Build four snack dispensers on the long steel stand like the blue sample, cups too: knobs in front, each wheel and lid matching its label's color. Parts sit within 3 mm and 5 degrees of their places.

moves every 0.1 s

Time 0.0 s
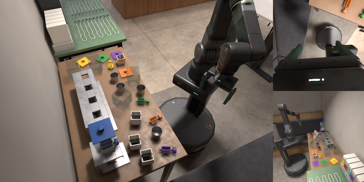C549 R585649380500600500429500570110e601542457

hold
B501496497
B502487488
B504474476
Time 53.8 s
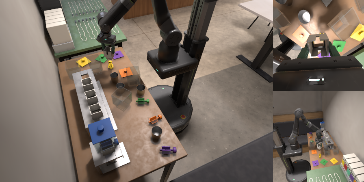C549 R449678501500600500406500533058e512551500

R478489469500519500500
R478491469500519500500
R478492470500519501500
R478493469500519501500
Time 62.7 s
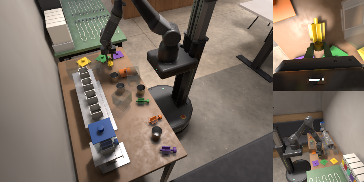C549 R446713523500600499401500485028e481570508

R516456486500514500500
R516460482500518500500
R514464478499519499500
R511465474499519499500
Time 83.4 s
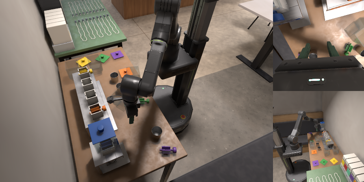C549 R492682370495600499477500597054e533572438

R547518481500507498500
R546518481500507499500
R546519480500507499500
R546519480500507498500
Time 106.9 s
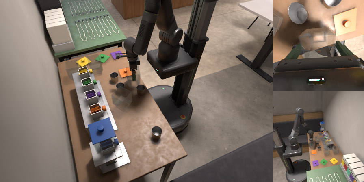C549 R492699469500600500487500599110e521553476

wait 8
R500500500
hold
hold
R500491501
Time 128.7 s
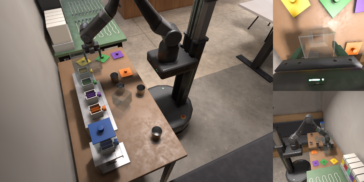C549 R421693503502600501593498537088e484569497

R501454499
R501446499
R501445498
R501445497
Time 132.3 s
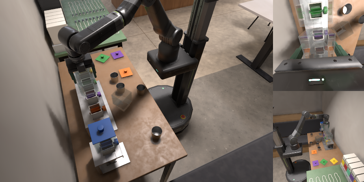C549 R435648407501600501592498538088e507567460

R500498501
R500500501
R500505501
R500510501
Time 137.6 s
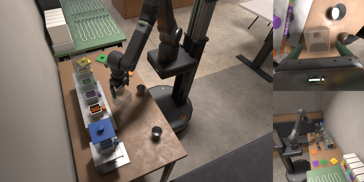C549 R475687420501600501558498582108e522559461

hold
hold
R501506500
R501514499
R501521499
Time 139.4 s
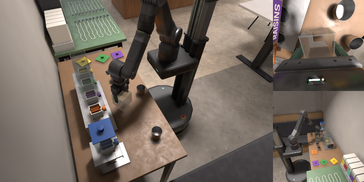C549 R476699420501600502558498582088e517566453

hold
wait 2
R500491503
R500480504501501499500
R500466503
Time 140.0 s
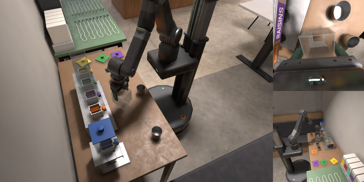C549 R475694421502600503558497581088e518564456

R500456501500502500500
R499450499500504500500
R499448499500505500500
R497447498500506500500
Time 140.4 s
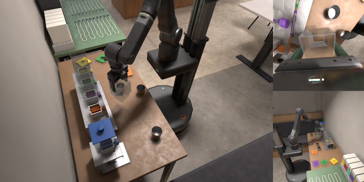C549 R475672420502600502563497577088e525556466

R497446497500507500500
R496447495500507500500
R495448494500507500500
R493448492500507500500
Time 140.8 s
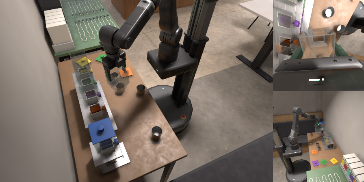C549 R473649417502600502571497570088e530551474

R492448490499507501500
R490450489499507501500
R489451487500507500500
R486453483500507500500
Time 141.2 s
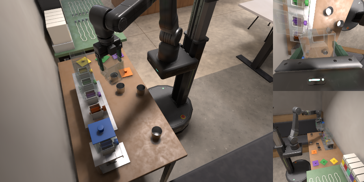C549 R468628412502600502578498562088e531550476

R483456479500507500500
R478462474500507500500
R474470470499507500500
R472487466499507501500
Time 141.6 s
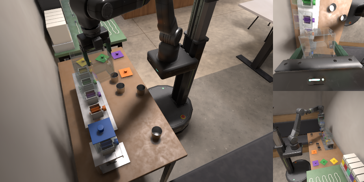C549 R458613399502600501585498553088e524556466

R471505465499507501500
R475525469500507500500
R480538476500507500500
R486545484499506501500
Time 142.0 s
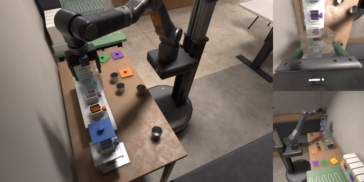C549 R447625386502600501590498544088e513569452

R491547489499505501500
R495545494499504501500
R497541497500503500500
R499531500
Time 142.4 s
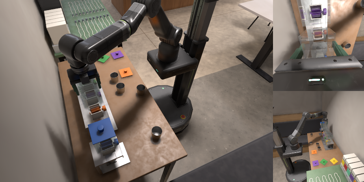C549 R445644383502600501592498539088e510574448

R500521501
R501509502
hold
hold
hold
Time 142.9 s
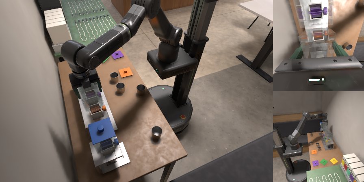C549 R445648383502600501592498539088e510574447

R500501500
R499505499
R500507500
R501506501
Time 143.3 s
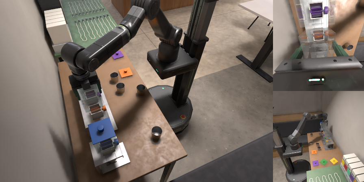C549 R444651383502600501592498539088e509575446

R501504501
R500503501
R500502502
R501501502
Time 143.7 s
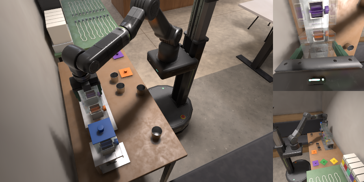C549 R444653383502600501592498539088e509576446

R501502502
R501504501
R501505501500500501500
R501507501
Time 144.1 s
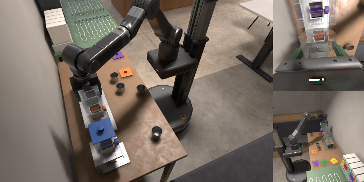C549 R445653383501600500592499539088e509576446

R501509501
R501510501
R501510501
hold
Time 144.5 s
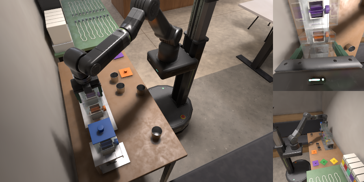C549 R445656383501600501592499539088e509576446

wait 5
R500499502500500500520
hold
hold
hold
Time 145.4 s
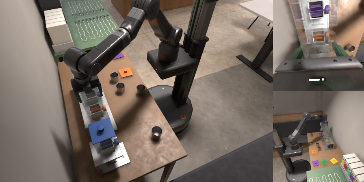C549 R445656383501600501592499539098e509576446

R501499501
hold
R501495501
R500487503500501499500
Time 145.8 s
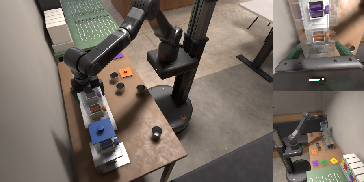C549 R445656383501600501592499539108e509576446

R500477505
R498467507
R495464515500500500460
R490472531500499500460
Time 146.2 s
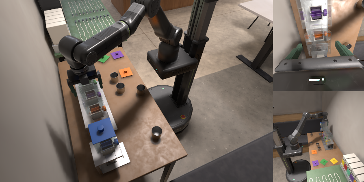C549 R444645385502600501592498538108e509573449

R485484544500498500460
R482493550500498500500
R481497552501497500500
R481499553501497500467
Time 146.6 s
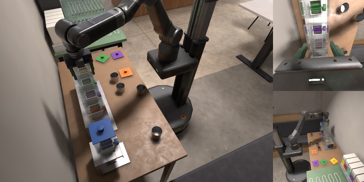C549 R436639406502600501591498541068e508566460

R481499553500497500500
R481499553500496500500
R481499553500496500500
R481499553500496500500
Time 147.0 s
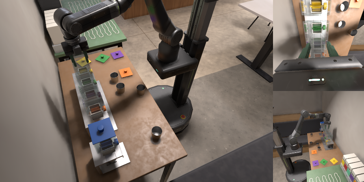C549 R427639429502600501589498546052e506561471

R481499553500496501500
R482499553501496501500
R482501553501496500500
R481502552500497500500
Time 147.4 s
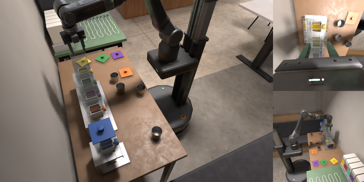C549 R419639452502600501586498552052e503559481

R481504552500497500500
R482505552500496500500
R482508551501496501500
R482510551501496501500
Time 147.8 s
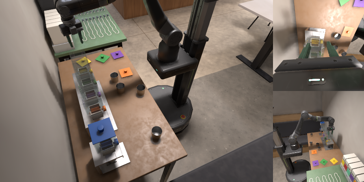C549 R410642474501600501583498556052e498560489

R482513550500496500500
R482515550500497500500
R483518548500497500500
R484522547501496501500
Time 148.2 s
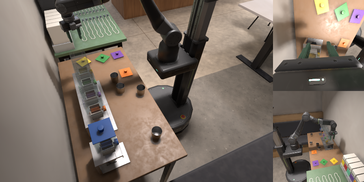C549 R402649496502600500579498561052e490564497

R484527545501496501500
R485531542500496500500
R486535539500496500500
R488538535500496501500
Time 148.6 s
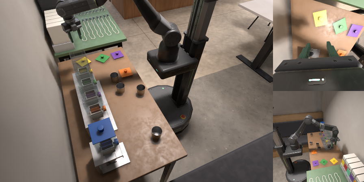C549 R395662515502600500575498566052e481571505

R490542531501497501500
R491546526501497500500
R492549521500496500500
R495551517500497501500
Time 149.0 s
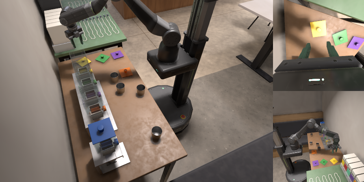C549 R391683527502600501572498570052e471582510

R497550513500498501500
R498549508
R499543504500499500500
R501532501
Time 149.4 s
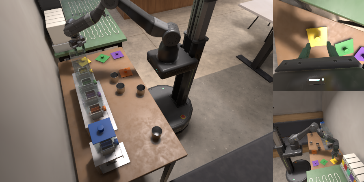C549 R389704531502600500570498571052e463593512

R501519500
hold
R501500500
hold
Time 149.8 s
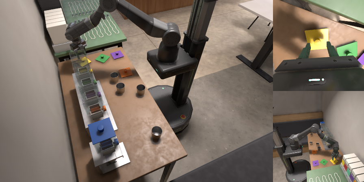C549 R389709531502600500570499571052e461596513

hold
R501499499
hold
R502499498
R502499498
R501499498
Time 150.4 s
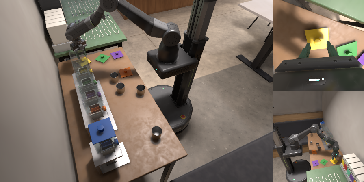C549 R389709531502600500570499571052e461596512

hold
hold
hold
R502504499
R502510498
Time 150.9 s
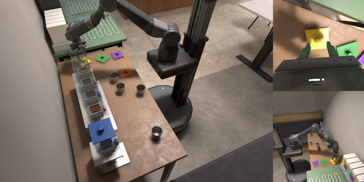C549 R389710530501600500570499571052e461596512

R501517498
R501520498
R501517499
R501511499
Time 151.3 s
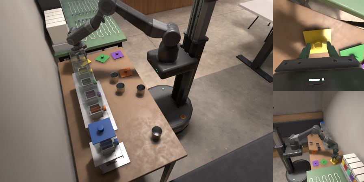C549 R389718530502600500570498571052e459601512

R502505500
R501501500
hold
R501499499500500501462
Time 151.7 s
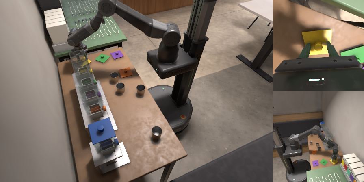C549 R389720530502600500570499571052e458602512

hold
hold
hold
hold
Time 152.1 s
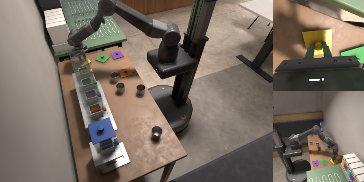C549 R390720530501600500570499571025e458601512

hold
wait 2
R501490501501500499500
R501479501
R502466499500499500500
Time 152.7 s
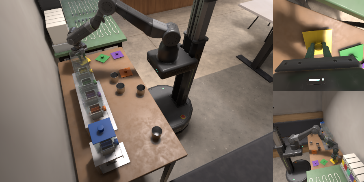C549 R389715530502600501570498571024e459599512

R503456496500496500500
R504449491500492500500
R505448487500488500500
R507448483500485500500
